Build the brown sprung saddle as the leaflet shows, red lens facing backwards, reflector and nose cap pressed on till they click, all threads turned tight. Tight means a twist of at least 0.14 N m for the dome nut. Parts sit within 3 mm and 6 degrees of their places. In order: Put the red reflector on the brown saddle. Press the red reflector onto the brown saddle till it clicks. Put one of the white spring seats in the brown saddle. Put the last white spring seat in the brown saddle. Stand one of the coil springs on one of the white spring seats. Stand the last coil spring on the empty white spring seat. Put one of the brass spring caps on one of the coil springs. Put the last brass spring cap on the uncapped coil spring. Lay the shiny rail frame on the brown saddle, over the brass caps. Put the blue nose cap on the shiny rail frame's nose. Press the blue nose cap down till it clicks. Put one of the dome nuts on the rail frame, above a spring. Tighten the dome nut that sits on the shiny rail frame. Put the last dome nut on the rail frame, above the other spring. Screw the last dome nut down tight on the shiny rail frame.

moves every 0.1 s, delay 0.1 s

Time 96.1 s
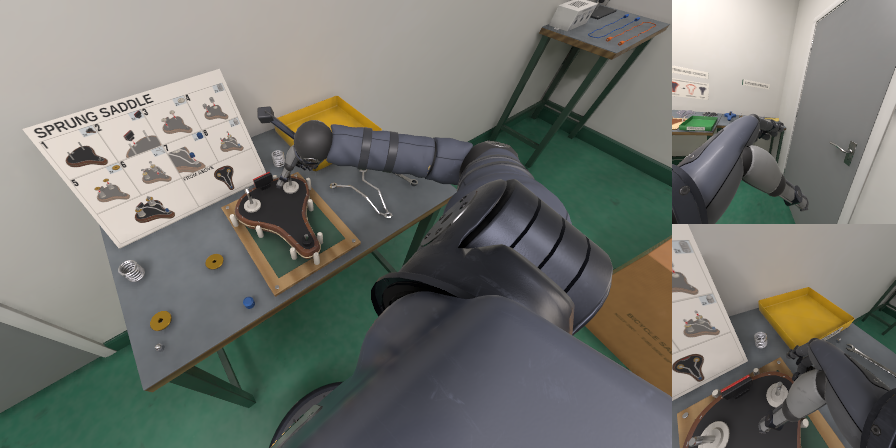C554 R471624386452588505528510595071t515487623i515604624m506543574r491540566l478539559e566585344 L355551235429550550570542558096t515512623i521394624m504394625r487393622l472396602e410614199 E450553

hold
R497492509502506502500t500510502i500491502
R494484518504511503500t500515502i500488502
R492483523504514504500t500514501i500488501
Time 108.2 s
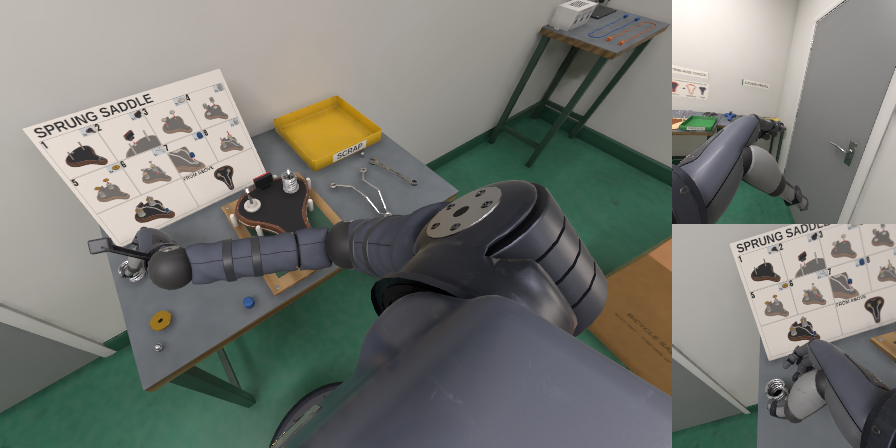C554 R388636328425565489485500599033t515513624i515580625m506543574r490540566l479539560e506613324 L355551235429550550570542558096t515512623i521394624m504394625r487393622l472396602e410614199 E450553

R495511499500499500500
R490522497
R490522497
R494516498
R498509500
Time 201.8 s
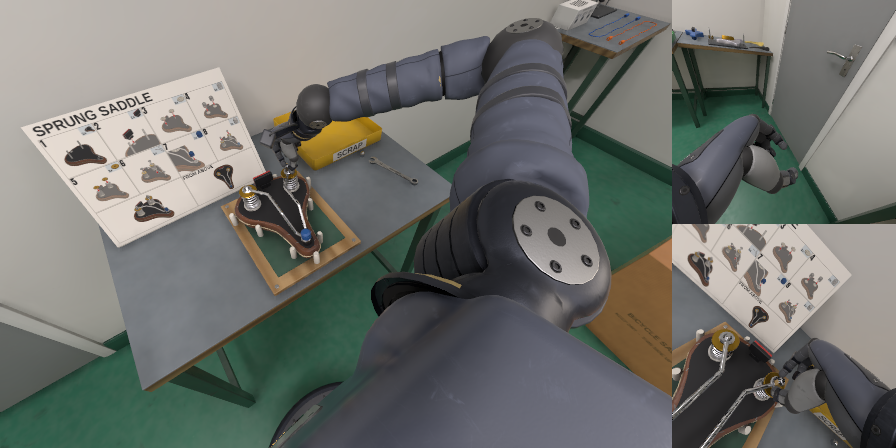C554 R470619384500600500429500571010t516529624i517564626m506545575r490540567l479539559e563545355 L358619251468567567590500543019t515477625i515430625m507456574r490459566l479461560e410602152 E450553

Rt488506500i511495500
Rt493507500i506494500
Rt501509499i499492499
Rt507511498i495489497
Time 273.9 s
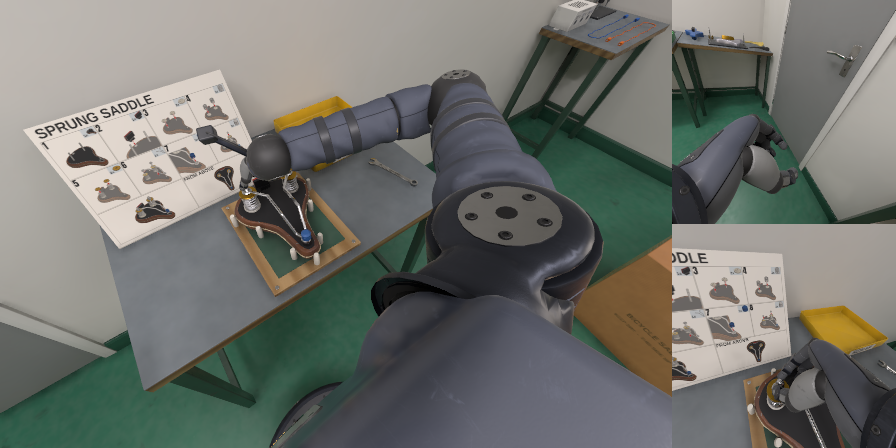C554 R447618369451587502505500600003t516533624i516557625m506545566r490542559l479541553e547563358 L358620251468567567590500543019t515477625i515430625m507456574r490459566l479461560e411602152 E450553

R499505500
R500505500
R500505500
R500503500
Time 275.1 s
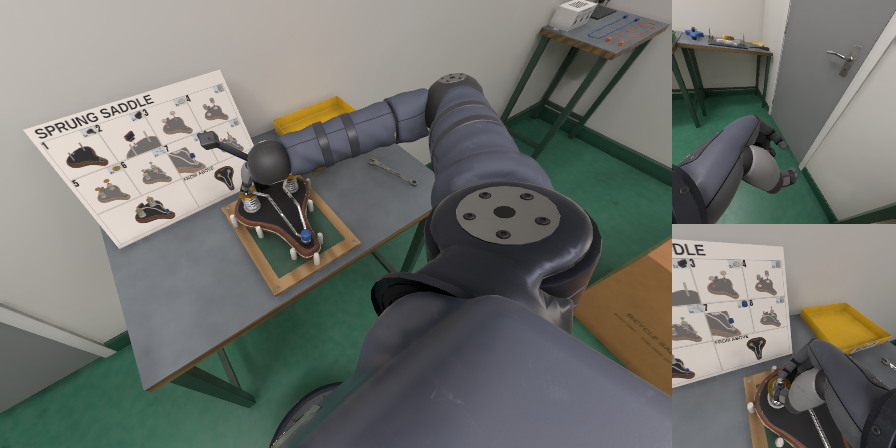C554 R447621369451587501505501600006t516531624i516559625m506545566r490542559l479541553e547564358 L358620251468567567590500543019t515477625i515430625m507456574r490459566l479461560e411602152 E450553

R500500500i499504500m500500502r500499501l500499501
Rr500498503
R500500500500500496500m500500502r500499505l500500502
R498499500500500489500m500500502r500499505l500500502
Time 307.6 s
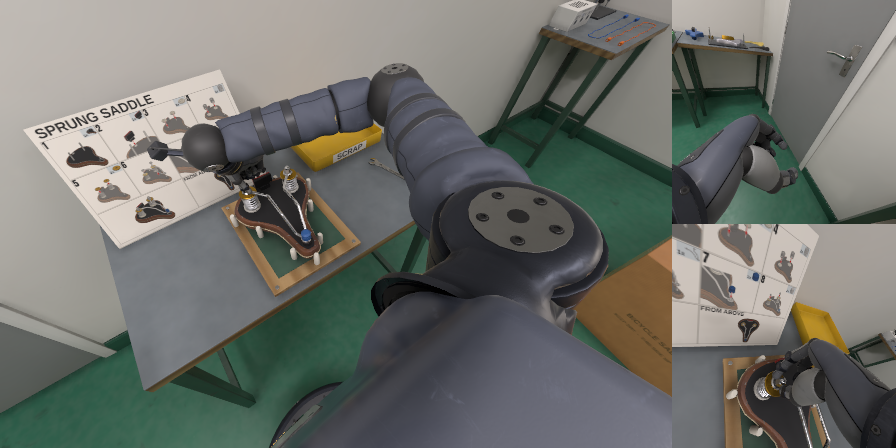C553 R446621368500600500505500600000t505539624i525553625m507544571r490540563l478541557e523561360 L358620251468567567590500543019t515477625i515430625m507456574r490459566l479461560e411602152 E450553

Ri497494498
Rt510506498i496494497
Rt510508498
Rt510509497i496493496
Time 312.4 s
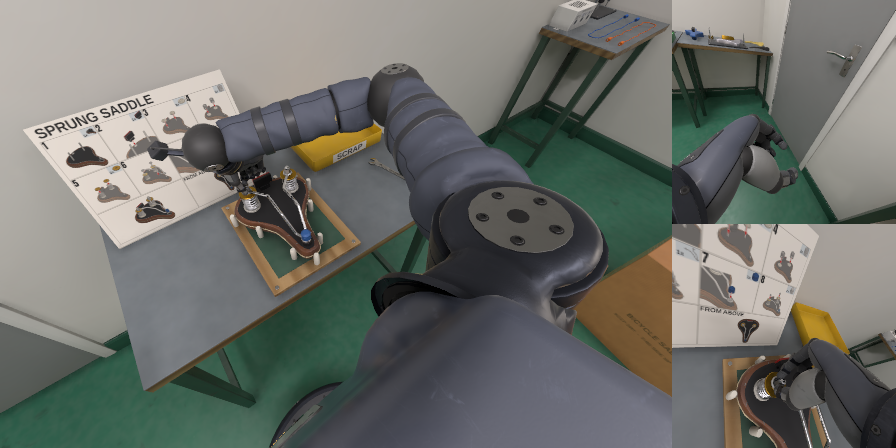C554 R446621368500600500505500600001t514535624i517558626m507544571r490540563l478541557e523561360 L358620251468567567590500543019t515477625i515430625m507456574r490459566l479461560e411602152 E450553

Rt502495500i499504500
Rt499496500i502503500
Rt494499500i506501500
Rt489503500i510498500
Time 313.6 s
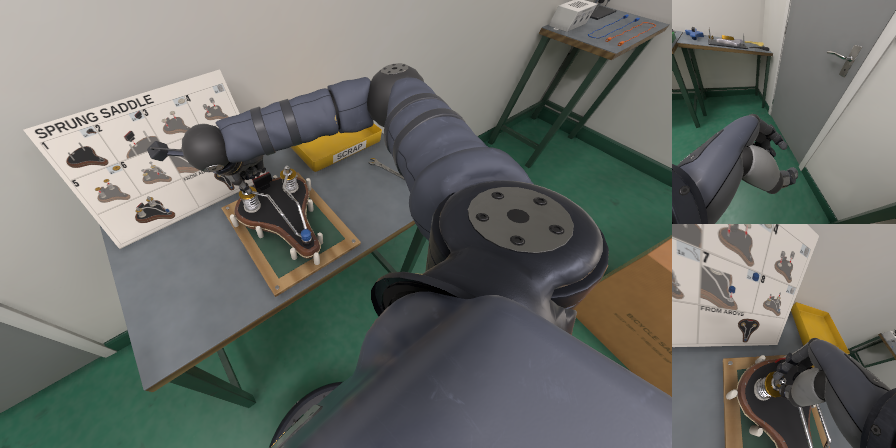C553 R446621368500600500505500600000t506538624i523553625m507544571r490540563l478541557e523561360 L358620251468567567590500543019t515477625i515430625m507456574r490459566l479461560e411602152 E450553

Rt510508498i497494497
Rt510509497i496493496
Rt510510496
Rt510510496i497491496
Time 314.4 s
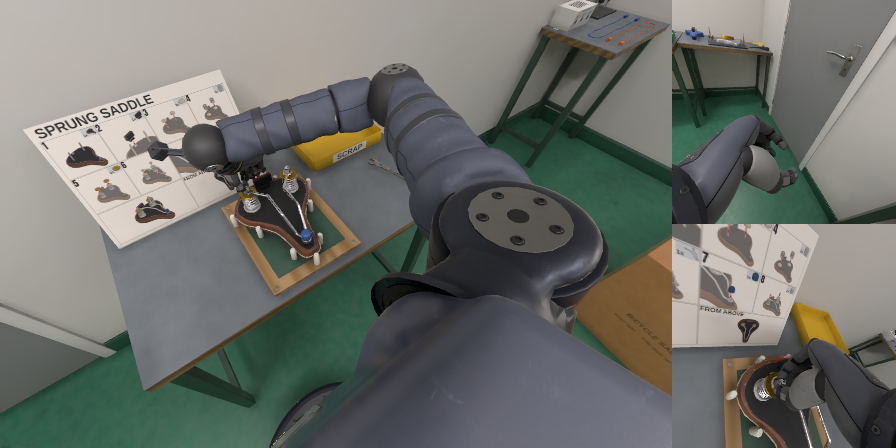C554 R446621368500600500505500600001t515535624i516558625m507544571r490540563l478541557e523561360 L358620251468567567590500543019t515477625i515430625m507456574r490459566l479461560e411602152 E450553

Rt500495500
Rt496497500i504502500
Rt490501500i508499500
Rt488505500i511495500
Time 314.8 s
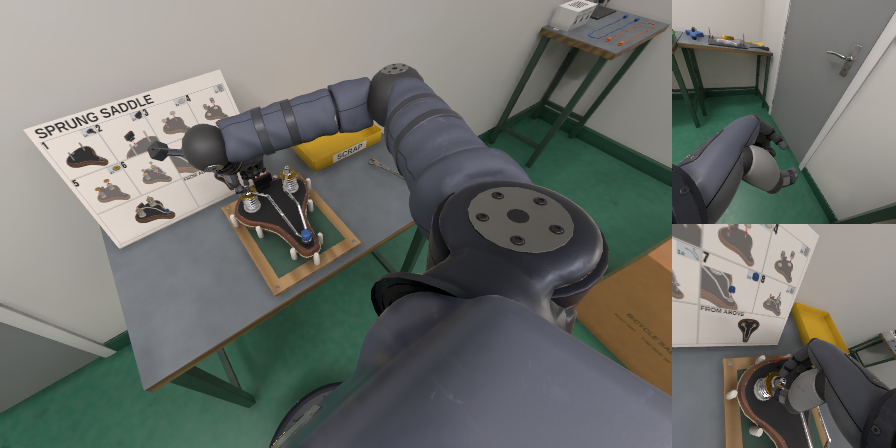C554 R446621368500600500505500600007t514531624i518562626m507544571r490540563l478541557e523561360 L358620251468567567590500543019t515477625i515430625m507456574r490459566l479461560e411602152 E450553

Rt491507500i508494500
Rt498508499i502493499
Rt505509499i497491498
Rt509510498i494489497
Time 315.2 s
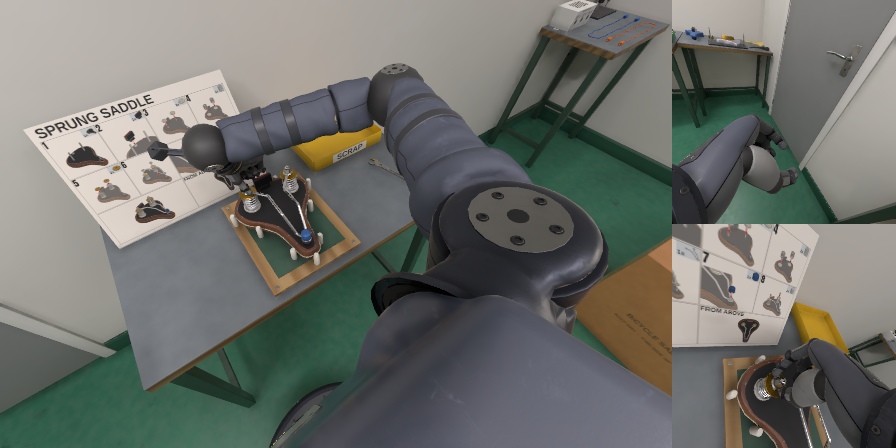C554 R446621368500600500505500600000t504538624i527555625m507544571r490540563l478541557e523561360 L358620251468567567590500543019t515477625i515430625m507456574r490459566l479461560e411602152 E450553

Rt510507499i496493498
Rt510506499
hold
Rt510508498i497494497
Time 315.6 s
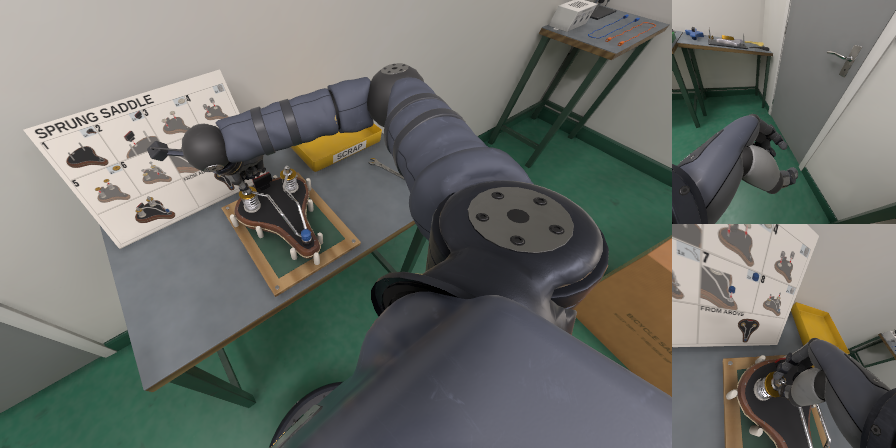C553 R446621368500600500505500600000t507538624i524553625m507544571r490540563l478541557e523561360 L358620251468567567590500543019t515477625i515430625m507456574r490459566l479461560e411602152 E450553

Rt510508497i496493497
Rt510509497
Rt510510496i496491496
hold
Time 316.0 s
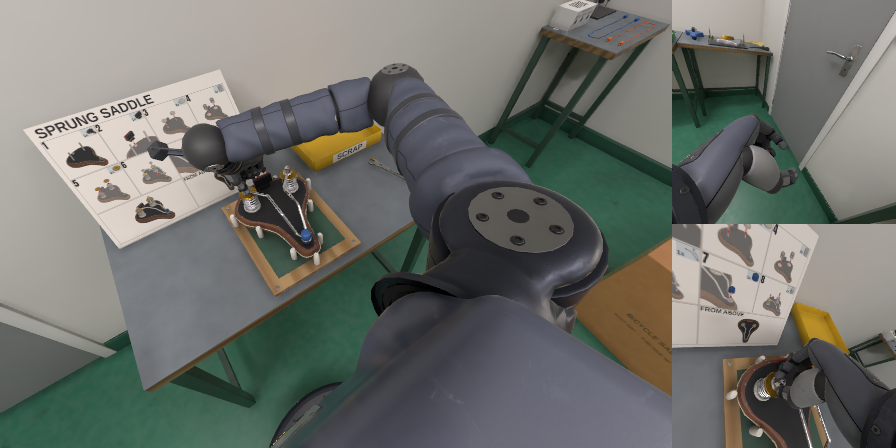C554 R446621368500600500505500600000t510536624i520556626m507544571r490540563l478541557e523561360 L358620251468567567590500543019t515477625i515430625m507456574r490459566l479461560e411602152 E450553

Ri498490496
Rt504500500i499501500
Rt502497500i499504500
Rt501496500i499505500
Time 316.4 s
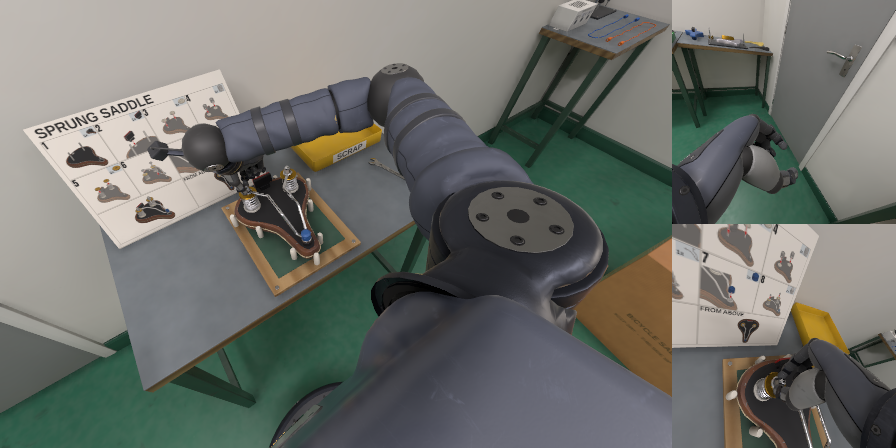C554 R446621368500600500505500600002t515534624i516559626m507544571r490540563l478541557e523561360 L358620251468567567590500543019t515477625i515430625m507456574r490459566l479461560e411602152 E450553

Rt498497500i502503500
Rt493499500i507500500
Rt489503500i511496500
Rt489506500i510494500
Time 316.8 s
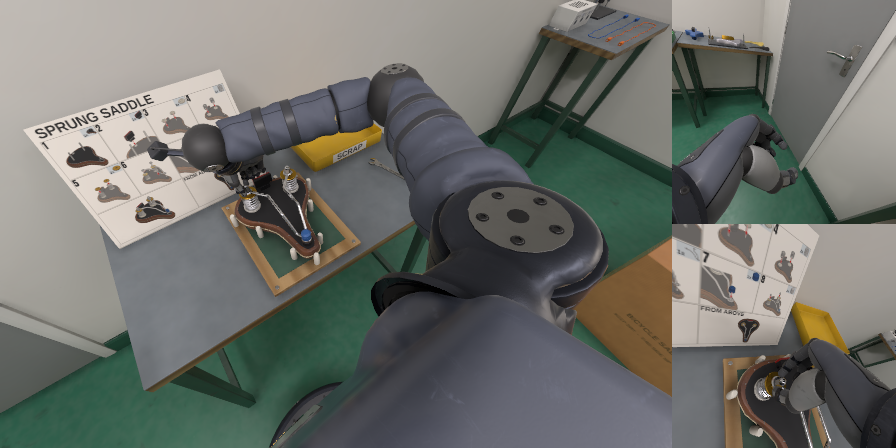C554 R446621368500600500505500600007t511531624i520562626m507544571r490540563l478541557e523561360 L358620251468567567590500543019t515477625i515430625m507456574r490459566l479461560e411602152 E450553

R500500500t495507499i505494499
Rt503509499i499492498
Rt508510498i494489497
Rt509510498i494489497
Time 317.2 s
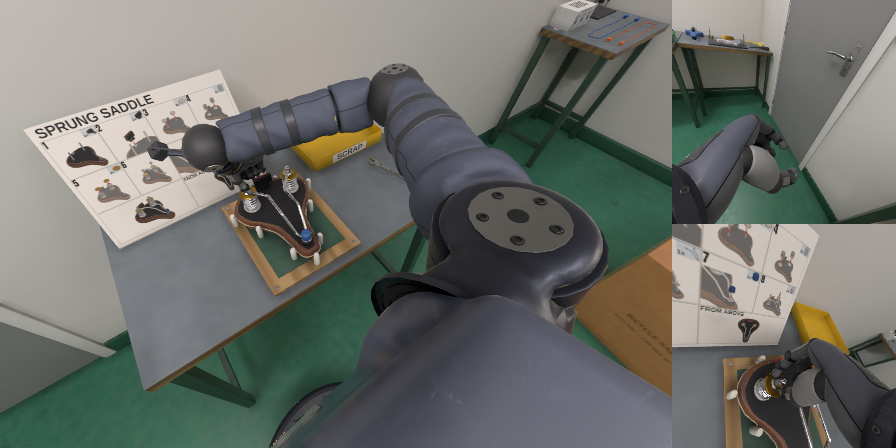C553 R446621368500600500505501600000t505538624i526553625m507544571r490540563l478541557e523561360 L358620251468567567590500543019t515477625i515430625m507456574r490459566l479461560e411602152 E450553

Rt510506499i496494498
Rt510506499i497495498
Rt510507498
Rt510508498i497494497
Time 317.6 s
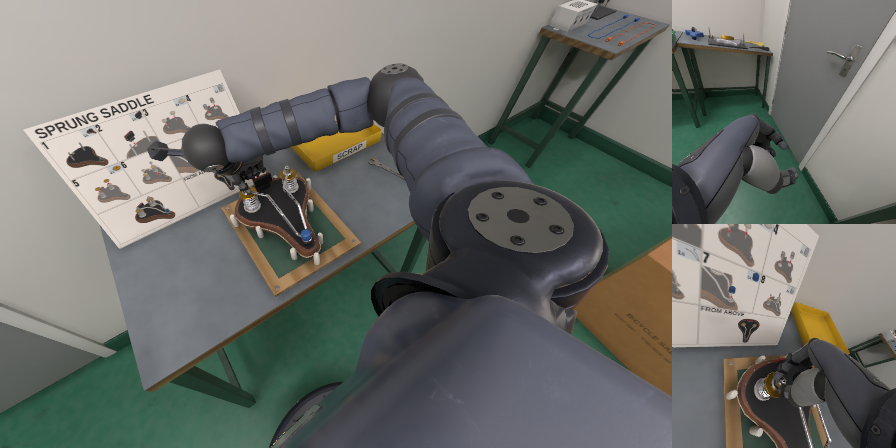C553 R446621368500600500505500600000t507537624i523554626m507544571r490540563l478541557e523561360 L358620251468567567590500543019t515477625i515430625m507456574r490459566l479461560e411602152 E450553

Rt510509497i497493497
Rt510510496i496492496
Rt510511496
hold
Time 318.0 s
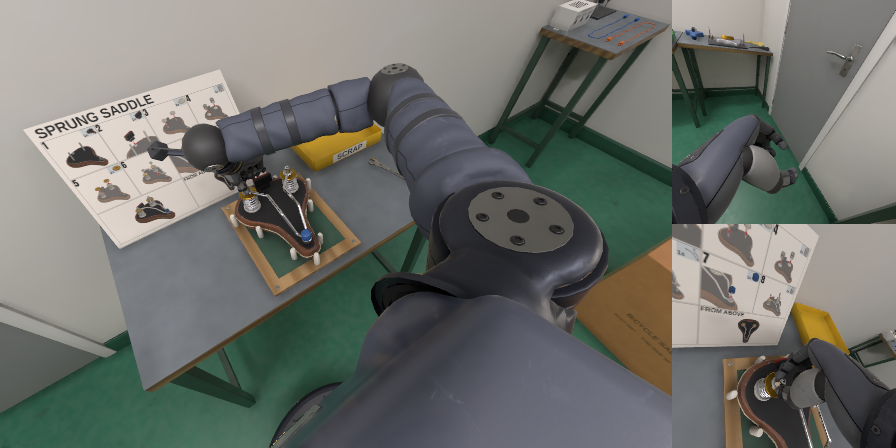C554 R446621368500600500505500600000t511536624i518557626m507544571r490540563l478541557e523561360 L358620251468567567590500543019t515477625i515430625m507456574r490459566l479461560e411602152 E450553

hold
Rt503498500i499502500
Rt502495500i499505500
Rt500495500i500504500
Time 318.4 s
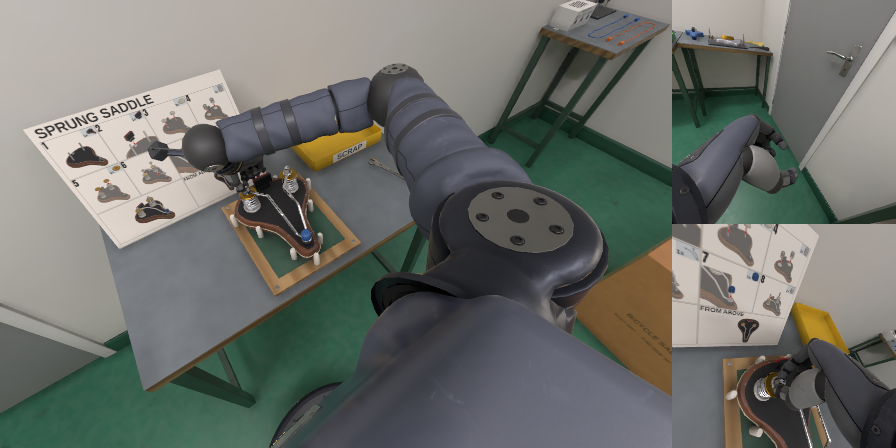C554 R446621368500600500505500600002t516534624i516560626m507544571r490540563l478541557e523561360 L358620251468567567590500543019t515477625i515430625m507456574r490459566l479461560e411602152 E450553

Rt494498500i504502500
Rt490502500i509498500
Rt488505500i511495500
Rt492507500i507494500
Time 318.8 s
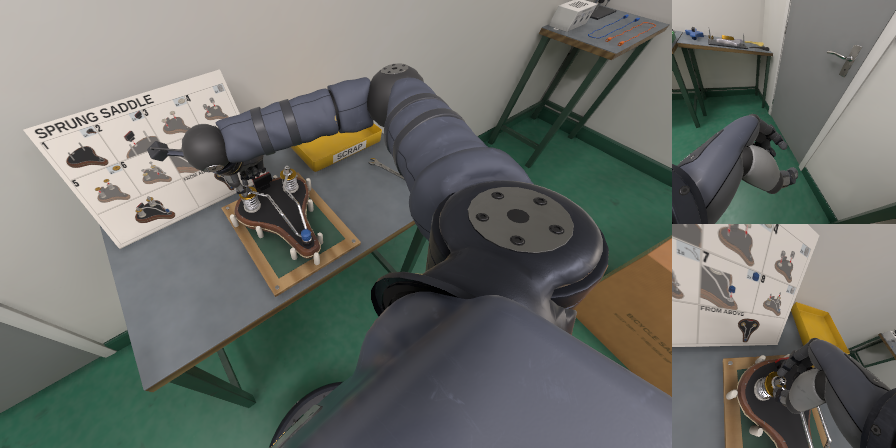C554 R446621368500600500505500600005t509532624i523561626m507544571r490540563l478541557e523561360 L358620251468567567590500543019t515477625i515430625m507456574r490459566l479461560e411602152 E450553

R500500500t499508499i501493499
Rt507510498i496490497
Rt510511498i495489497
Rt510506499i496494498
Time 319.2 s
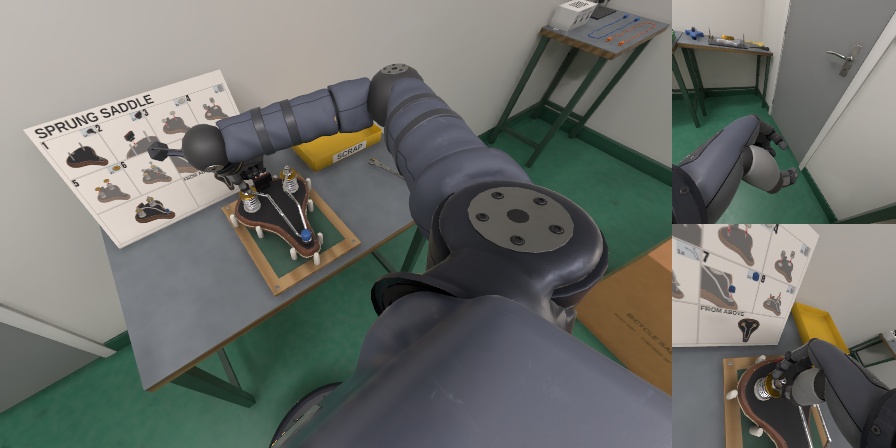C553 R446621368500600500505501600000t505539624i525553625m507544571r490540563l478541557e523561360 L358620251468567567590500543019t515477625i515430625m507456574r490459566l479461560e411602152 E450553

Rt510506499
Ri496494497
Rt510508498i496493497
Rt509509497
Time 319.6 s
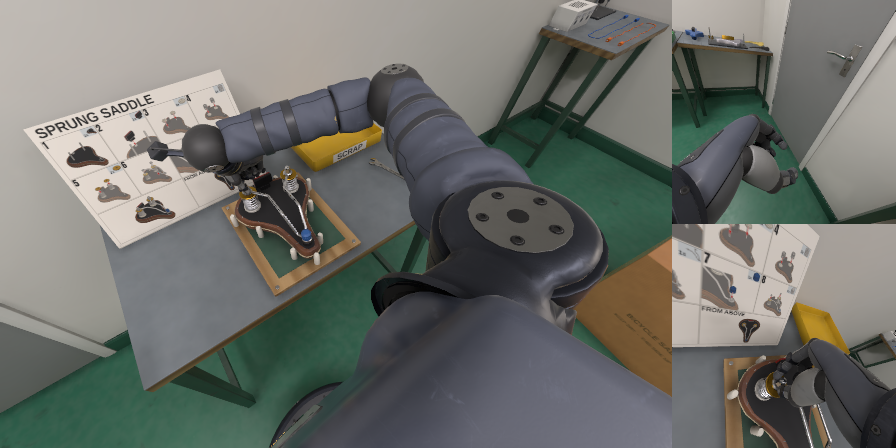C553 R446621368499600500505500600000t509537625i523555626m507544571r490540563l478541557e523561360 L358620251468567567590500543019t515477625i515430625m507456574r490459566l479461560e411602152 E450553

Rt507509496i496491496
Rt505509496
hold
Ri499492497
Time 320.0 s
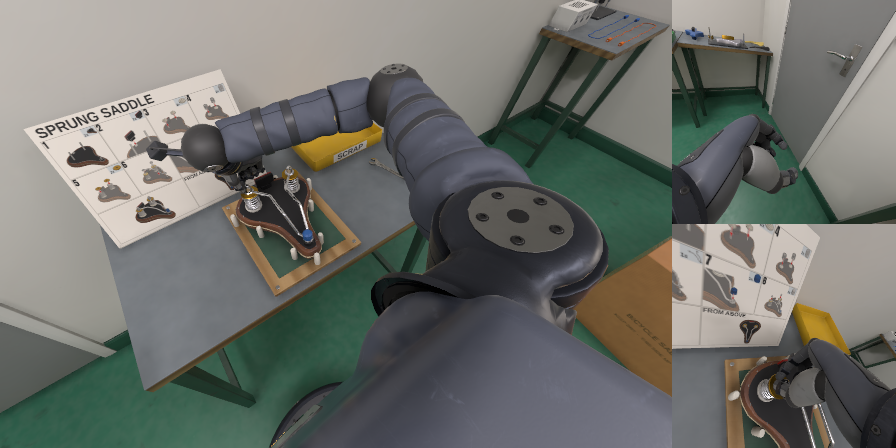C554 R445621368499600500505500600000t518542623i518555625m507544571r490540563l478541557e524561359 L358620251468567567590500543019t515477625i515430625m507456574r490459566l479461560e411602152 E450553

Rt498502499i499494498
Rt498495500i499501499
Rt498489502i498508501
Rt498489502i498509501
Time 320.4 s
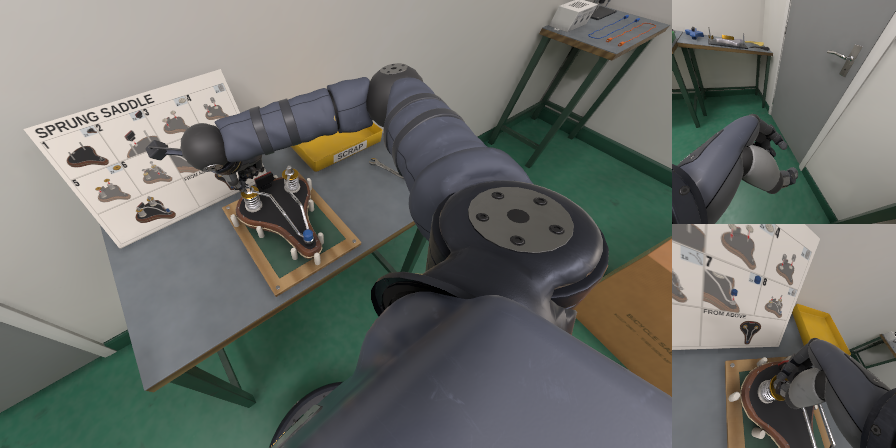C554 R445621368499600500505500600000t517538623i517556625m507544571r490540563l478541557e524561360 L358620251468567567590500543019t515477625i515430625m507456574r490459566l479461560e411602152 E450553

Ri499507501
hold
hold
hold
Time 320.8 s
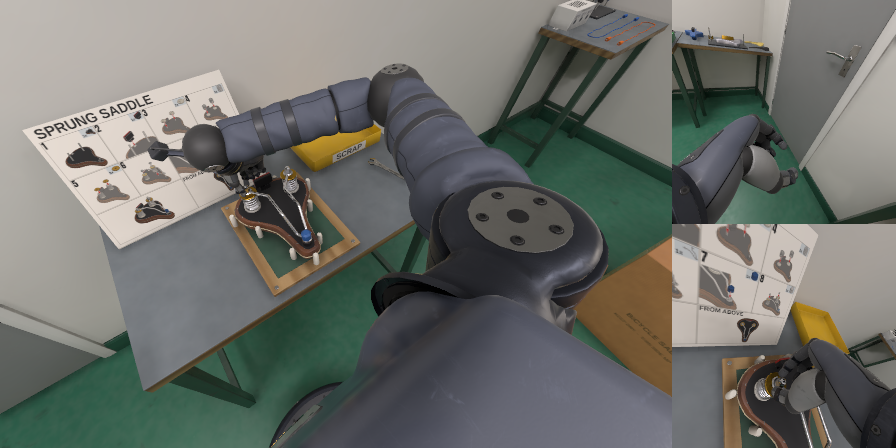C554 R446621368500600500505500600007t516531624i516563625m507544571r490540563l478541557e523561360 L358620251468567567590500543019t515477625i515430625m507456574r490459566l479461560e411602152 E450553

Rm500500501
Ri499500500m500500502r500500502l500499501
hold
R501500500501499501500t499498500i499502500m500500502r500500502
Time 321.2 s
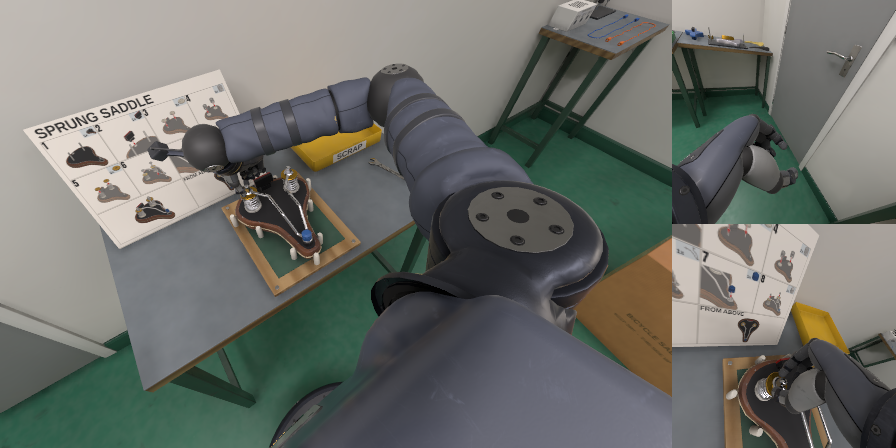C554 R446621368500600500505500600008t516530624i515563626m507544573r490540564l478540558e523561360 L358620251468567567590500543019t515477625i515430625m507456574r490459566l479461560e411602152 E450553

R502500500501497508500r500500502l501499502
R503499500500494514500i500502500
R505498501499493516500t500499500
R505499500499493517500
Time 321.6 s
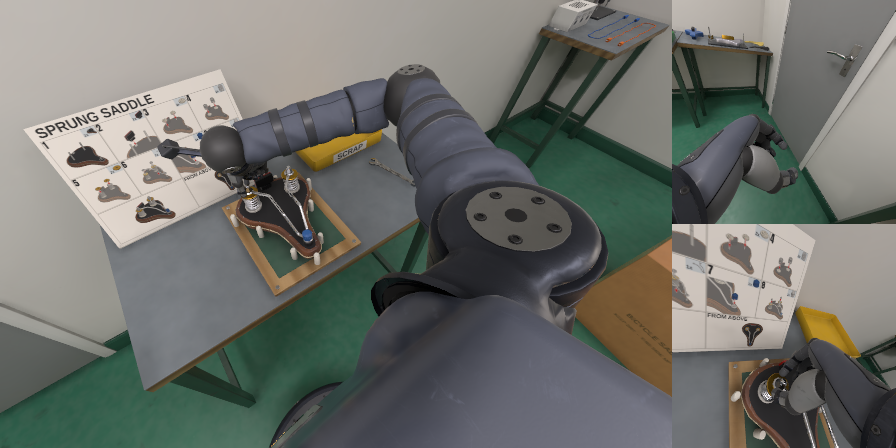C554 R446621368483599499498500600011t515529624i515565626m507544574r490540566l479539560e534562360 L358620252468567567590500543019t515477625i515430625m507456574r490459566l479461560e411602152 E450553

R504500500499493517500
R503501500499492517500
R503502501499492517500
R504502501498493517500
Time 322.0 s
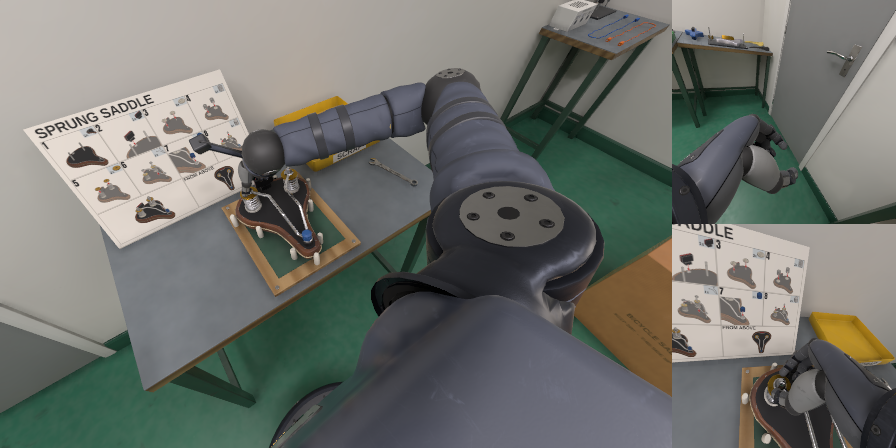C553 R447621369459591495487500599011t515528624i515565626m507544574r490540566l479539560e549563358 L358620251468567567590500543019t515477625i515430625m507456574r490459566l479461560e411602152 E450553

R504502501498494515500
R503502501498495513500
R502502500499497508500
hold
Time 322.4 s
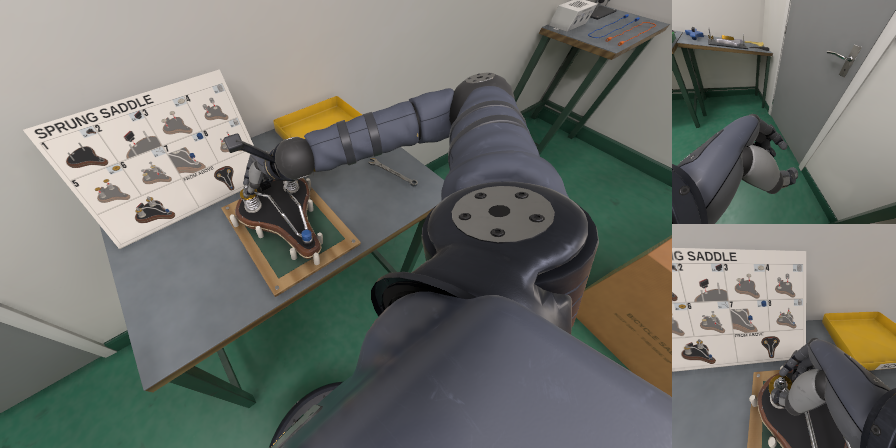C554 R448622369444582489480499598011t515528624i515565626m507544574r490540566l479539560e558563356 L358620251468567567590500543019t515477625i515430625m507456574r490459566l479461560e411602152 E450553

hold
Rt500501500i500499500
Rt500505500i500495500
hold
Rt500504500i500494500
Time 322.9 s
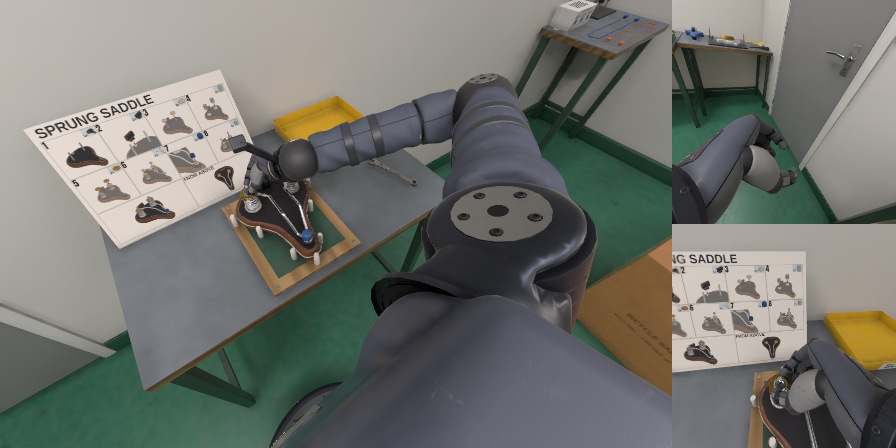C554 R448622368444582489480499598007t515531624i515563626m507544574r490540566l479539560e558563356 L358620251468567567590500543019t515477625i515430625m507456574r490459566l479461560e411602152 E450553

Rt500504500i501494500
Rt500504500i500499500
Rt500504500
Rt501511496i502486495m500500499r500500499l500500499
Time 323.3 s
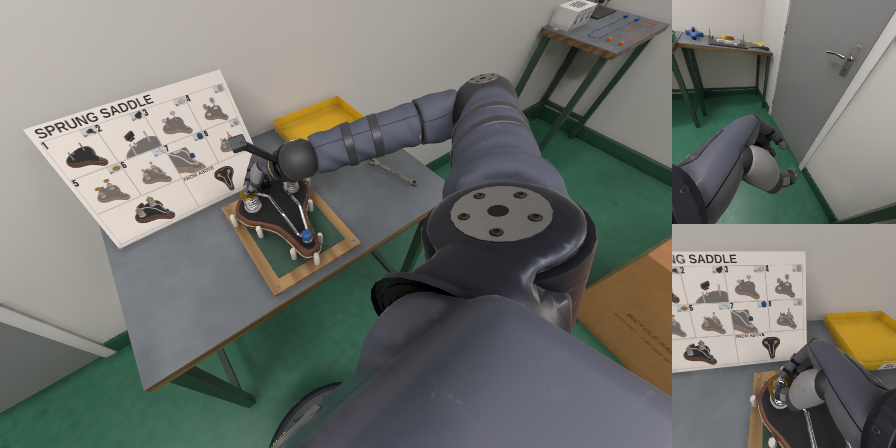C554 R448622368444582489480499598002t515535625i515560626m507544574r490540566l479539560e558563356 L358620251468567567590500543019t515477625i515430625m507456574r490459566l479461560e411602152 E450553

Rt504529487i507467484m500500497r500500497l500500497
Rt507543473i511454469
Rt507545471i511454466m500500497r500500497l501500497
R500499499t507545470i511454466m500500497r500500497l501501498
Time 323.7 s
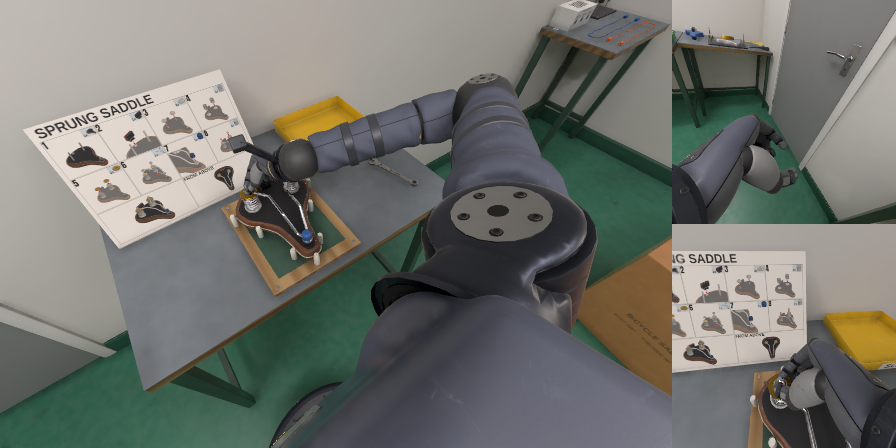C554 R448622368444582489480499598000t515537624i516558626m507544571r491540563l479539557e558563356 L358620251468567567590500543019t515477625i515430625m507456574r490459566l479461560e411602152 E450553

Rt507544472m500500497l501501498e502507498
Rt508542473i512451465m500500497r500500497l500500498e504513496
Rt509540474i512450464m500500497l500500498e505516495
Rm500500497r499500497l500500498e505517494
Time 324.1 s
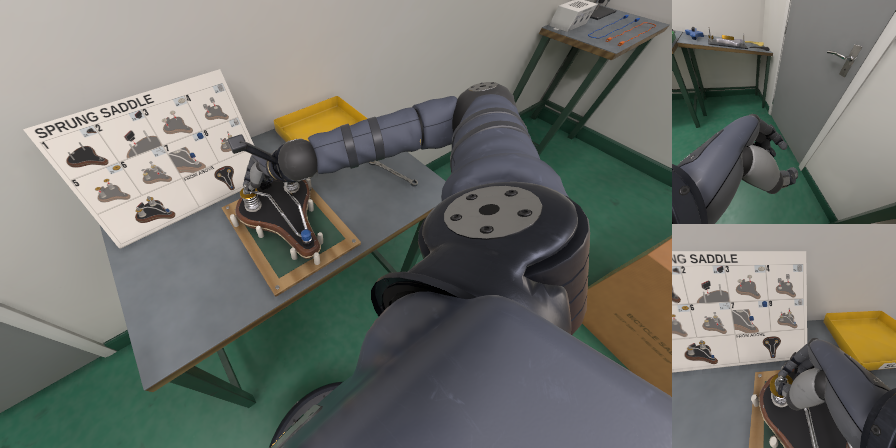C554 R448622368444582489480499598000t513540622i516560626m507544568r491540560l479540554e559567354 L358620251468567567590500543019t515477625i515430625m507456574r490459566l479461560e411602152 E450553

Re504517494
Rm500500497r500501498l500501498e504518493
Re503519492
Re503519492
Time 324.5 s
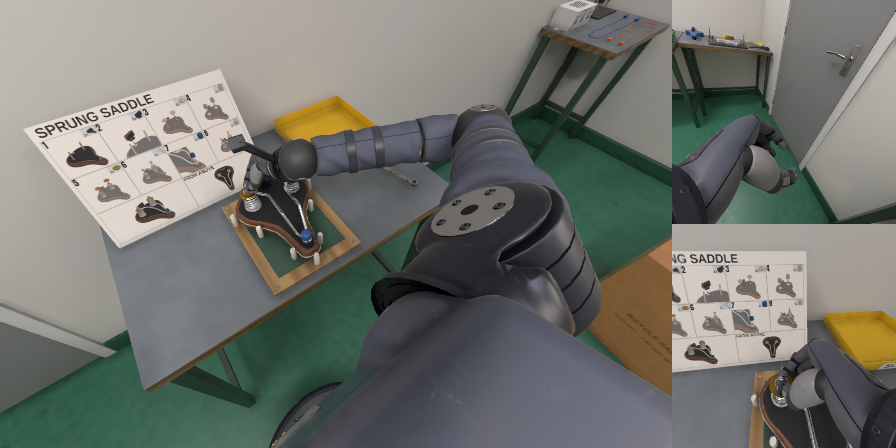C553 R448622368444582489479499598000t513540622i516560626m507544564r490540557l479541552e561576351 L358620251468567567590500543019t515477625i515430625m507456574r490459566l479461560e411602152 E450553

Rt510540474m500501498r499501499l500501499e502521491
Re501522490
R500499501e500524488
Rr500502499e499526486
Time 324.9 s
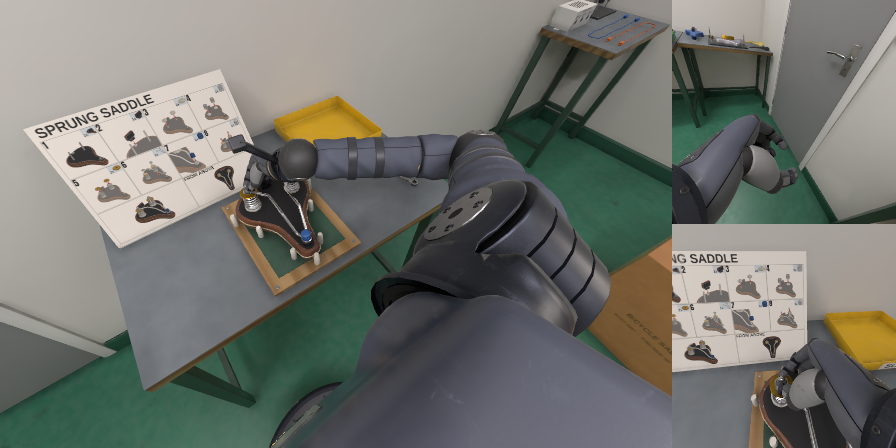C553 R448622368444582489479499598000t513540623i516560626m507545562r490541556l478542551e561585347 L358620252468567567590500543019t515477625i515430625m507456574r490459566l479461560e411602152 E450553

Re498528485
R501499501500500500500e496529483
Re494531480
Re491531478
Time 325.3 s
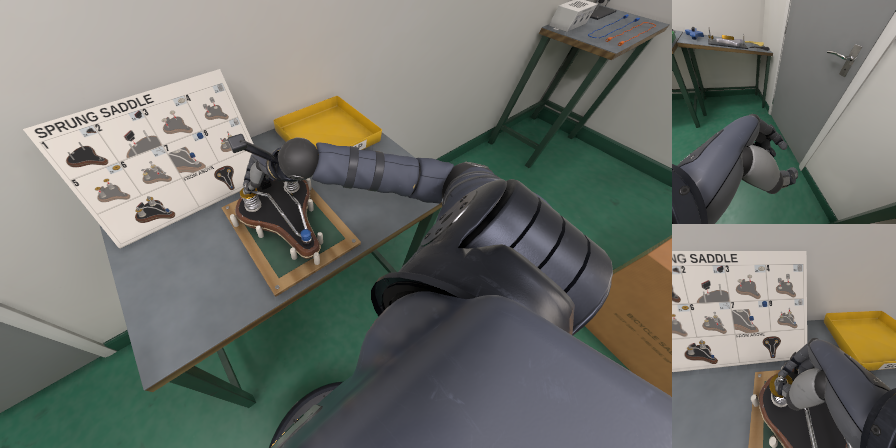C553 R448622368444582488479500598000t513540623i516560626m507545562r490543556l478542551e559598339 L358620251468567567590500543019t515477625i515430625m507456574r490459566l479461560e411602152 E450553

Re488531477
Re485531475
Re482530473
R501500500500505500500e482525477
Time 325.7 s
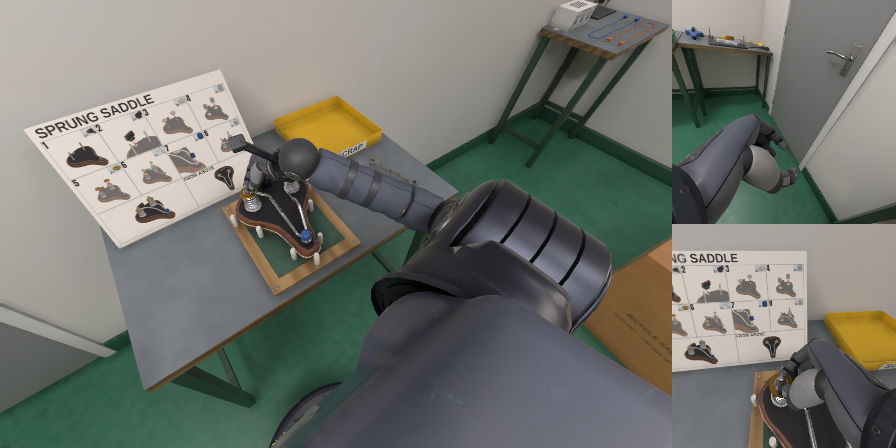C553 R448622368444582488479500598000t514540623i516560626m507545562r490543556l478542551e553611328 L358620251468567567590500543019t515477625i515430625m507456574r490459566l479461560e411602152 E450553

R501500500500512500500
R501499499500517500500
R501499499500518500500
R501499499500518500500
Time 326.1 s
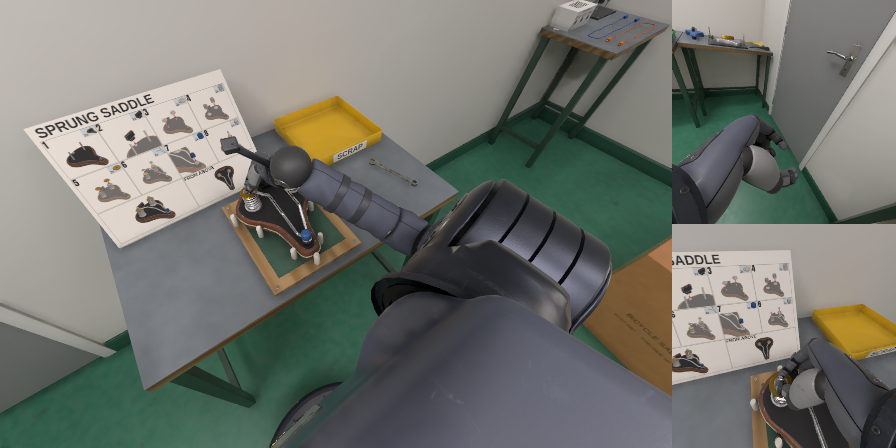C553 R448622368443582500500500600000t514539623i516560626m507545562r490543556l478542551e546618322 L358620252468567567590500543019t515477625i515430625m507456574r490459566l479461560e411602152 E450553

R501499499500518500500t510540474
R501499499500518500500
R501499499500518500500
R501499499500518500500
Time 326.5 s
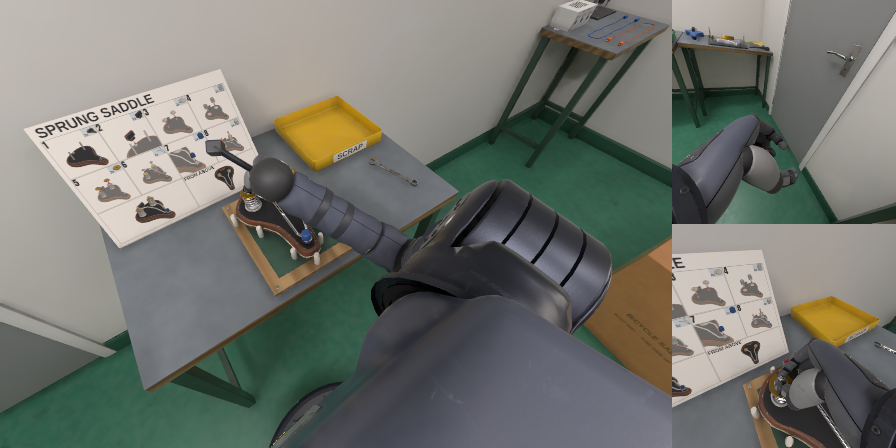C553 R448622368445582515526500597000t515539623i516560626m507545562r490543556l478542551e536622317 L358620252468567567590500543019t515477625i515430625m507456574r490459566l479461560e411602152 E450553

R501499499500518500500
R501499499500518500500
R501499499500518500500e477501495
R500499499500518500500
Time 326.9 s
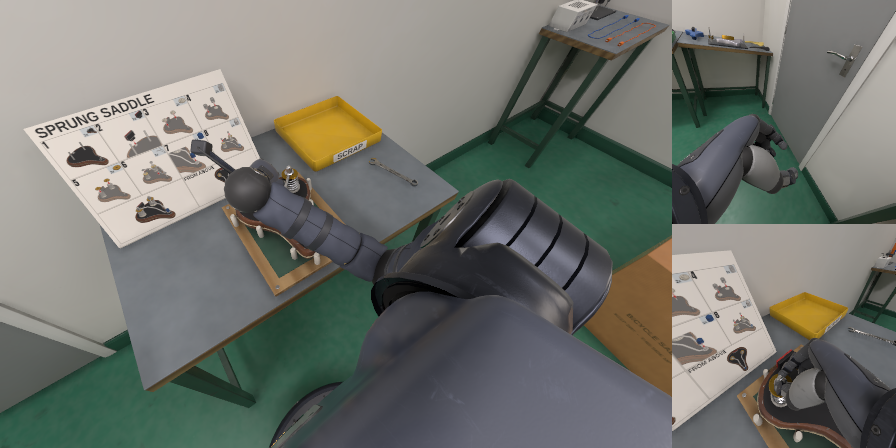C553 R448622368450582528550500587000t516539623i516560625m507545562r490543556l478542551e526624313 L358620252468567567590500543019t515477625i515430625m507456574r490459566l479461560e411602152 E450553

R500499499500518500500
R500499499500518500500
R500499499501518500500
R500499499501518500500
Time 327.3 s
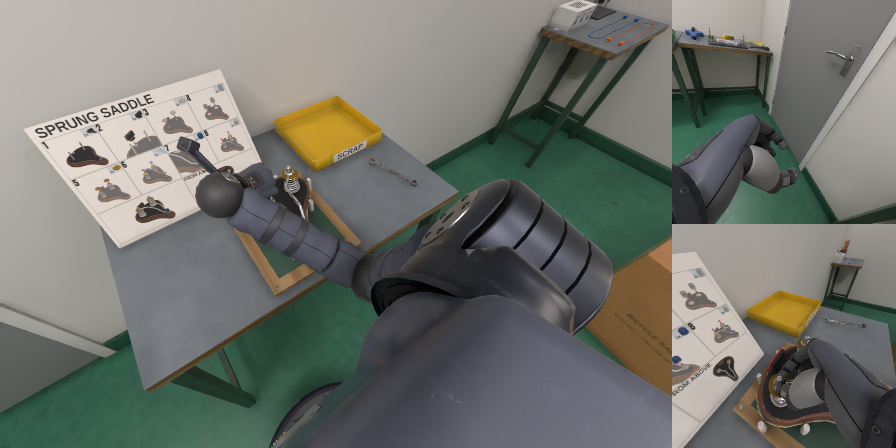C553 R447622368460582541570499571000t516539623i516559625m507545562r490543556l478542551e516624310 L358620252468567567590500543019t515477625i515430625m507456574r490459566l479461560e411602152 E450553

R500499499500518501500e478495498
R500499499500513501500
hold
hold
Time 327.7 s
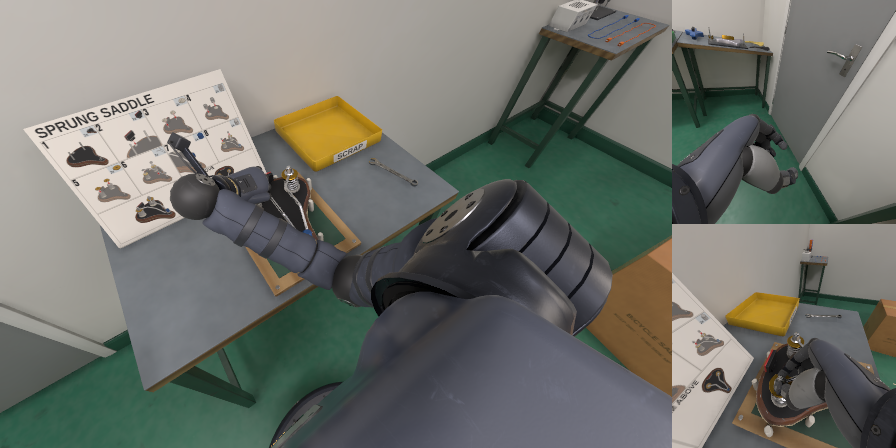C554 R447622367467582547582500558000t516539623i516560625m507545562r490543556l478542551e509622309 L358620251468567567590500543019t515477625i515430625m507456574r490459566l479461560e411602152 E450553

hold
R502499500
hold
hold
R501500500500500500500
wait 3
Rt506533483i508460477
Rt502512496i502485495
Rt500499500i500501500
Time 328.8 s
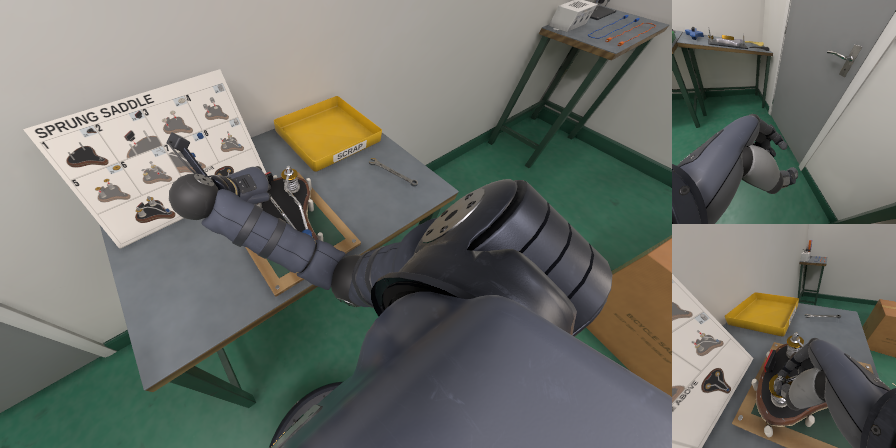C553 R447622368467582547582499558000t515537624i516559625m507545562r490543556l478542551e509622309 L358620251468567567590500543019t515477625i515430625m507456574r490459566l479461560e411602152 E450553

Rt500499499i500503500
Rt500499499i500504500
Rt500498499i500505500
Rt500493500i499506500m500499505r500500503l500498504
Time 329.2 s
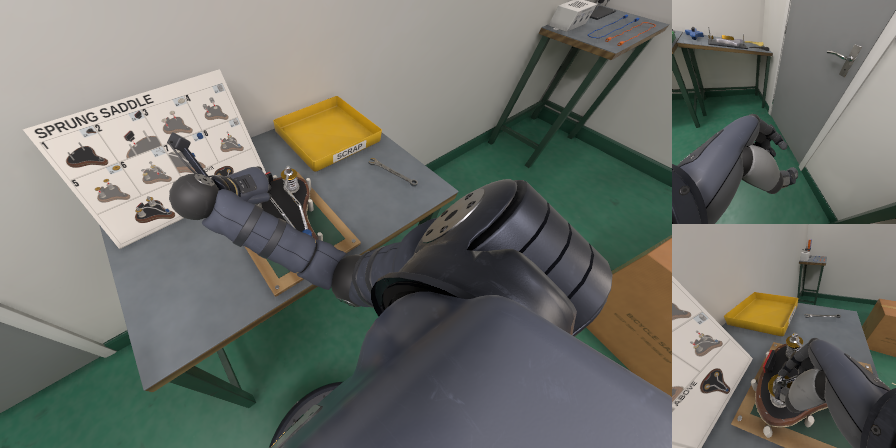C554 R447622367467582547582500558005t516534623i516563626m507545562r490543556l478542551e509622309 L358620251468567567590500543019t515477625i515430625m507456574r490459566l479461560e411602152 E450553

R500499500t500492501i499503500m500499506r500499504l500499503
Rt499495501i499500500m499500507r500498507l501498506
Rm499500503r500499504l500500503
Rm500500502r500501504l500500503
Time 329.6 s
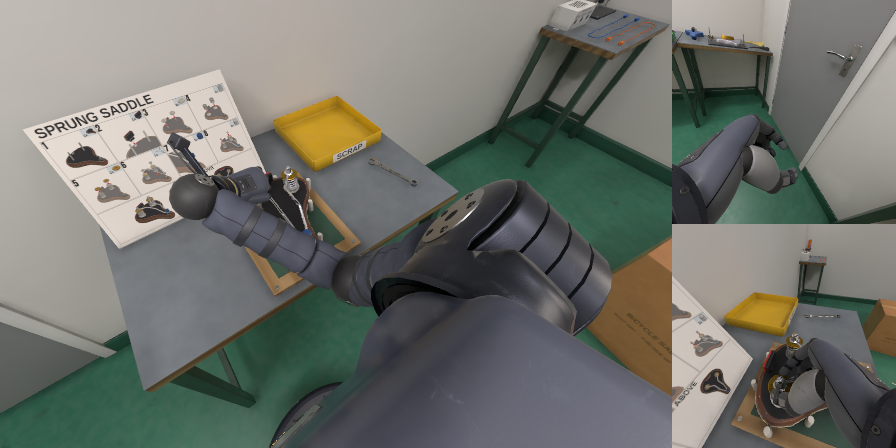C553 R447622367467582547582500558012t515527624i515566626m506544569r490541562l478540556e509622309 L358620251468567567590500543019t515477625i515430625m507456574r490459566l479461560e411602152 E450553

Rm500500502r500500502l500500502
Rr500500502
R500500500500499500500m500500502
R501499501500493500500m500500502r500499501l501500501
R502498501500487500500m500500502r500499501
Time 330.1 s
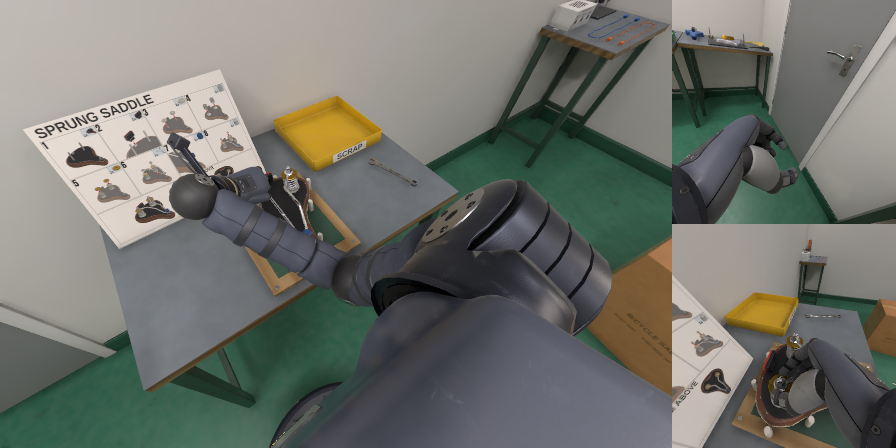C553 R447622367466582546581500559012t515528624i515566626m506544571r490541564l478540558e510623310 L358620251468567567590500543019t515477625i515430625m507456574r490459566l479461560e411602152 E450553

R503498502500484500500m500500502r500499501
R502499502500483500500m500500502l500499501
R502499502500482500500r500500501
R501498501500482500500
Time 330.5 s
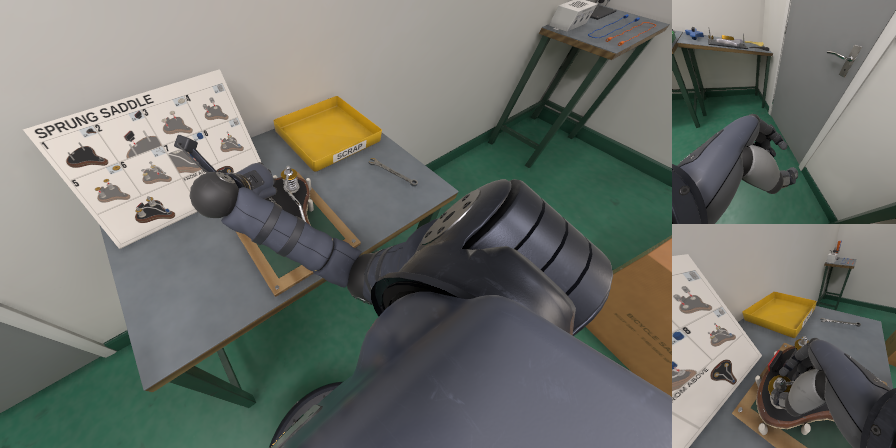C554 R447621368456582537564500577012t515528624i515565626m506544574r490540566l479539560e520624312 L358620251468567567590500543019t515477625i515430625m507456574r490459566l479461560e411602152 E450553

R501498501500483500500
R501499501500483500500e525498509
R501500502500483500500
R501501502500483500500
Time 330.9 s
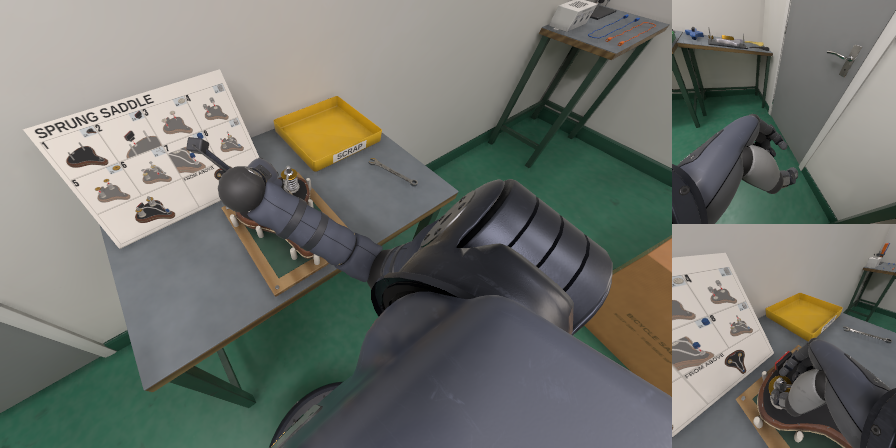C553 R447621368448582524542499591012t515528624i515565626m506544574r490540566l479539560e530623315 L358620252468567567590500543019t515477625i515430625m507456574r490459566l479461560e411602152 E450553

R501500502500483500500
R501500502500483500500
R500500502500482501500
R500501501500482500500
